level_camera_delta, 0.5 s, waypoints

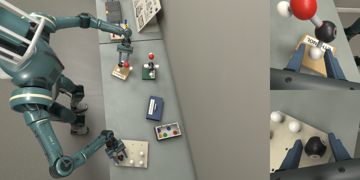R -6 1239 37, 41 71 -58, -81 0 -58, 53. L -12 1182 691, -13 64 -76, -99 0 17, 40. Base. Camera 1292, 6 93 37, 100 -6 0

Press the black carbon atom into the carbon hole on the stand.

R500500500500500500484 L499500500500500500460 B500500500
